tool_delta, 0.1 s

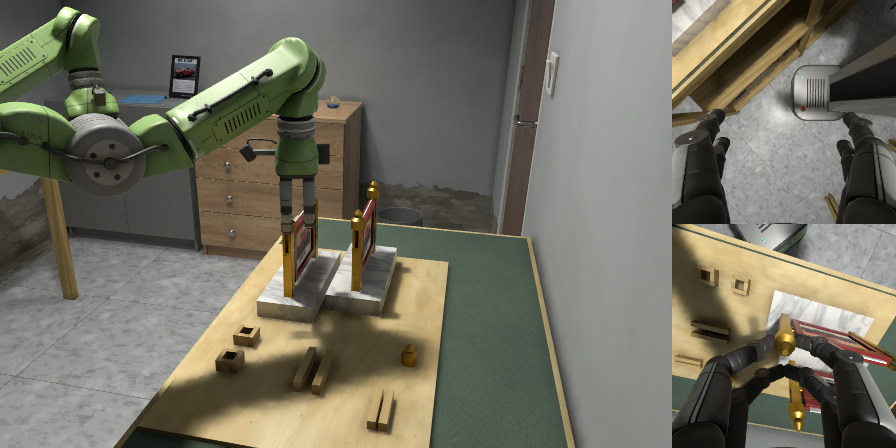R -60 370 898, 1 100 0, -6 0 100, 18, tips 19 -15 146, 18 18 146, -18 5 142, -18 -5 142. L -440 327 1057, 16 95 -25, -83 0 -56, 126, tips 18 74 147, 18 -74 147, -18 -74 147, -18 74 147. Base. Camera 549, 0 38 92, 100 -1 0

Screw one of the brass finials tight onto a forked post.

R502492499500500555485t500527486i500461478m500475485r500525485 L500500500 B500500500
